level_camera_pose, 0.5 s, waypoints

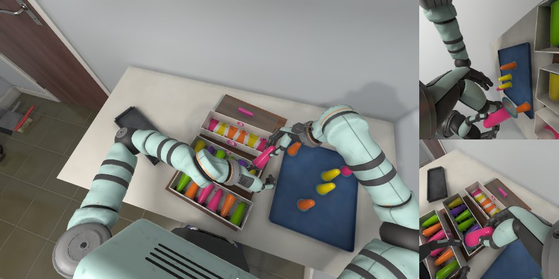R 156 545 212, -55 72 -43, -3 50 87, 17, tips 13 25 104, 18 55 105, 3 55 106. L 124 562 148, 54 66 52, -71 3 70, 38, tips 13 -14 104, 18 -64 106, 3 -65 105. Base. Camera 760, -4 91 42, 100 5 0
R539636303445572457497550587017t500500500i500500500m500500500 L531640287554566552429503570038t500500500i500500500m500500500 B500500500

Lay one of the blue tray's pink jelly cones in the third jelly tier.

R537638298448572454498553585003t500510497i500495499m501496498 L531642293551570551429501570038
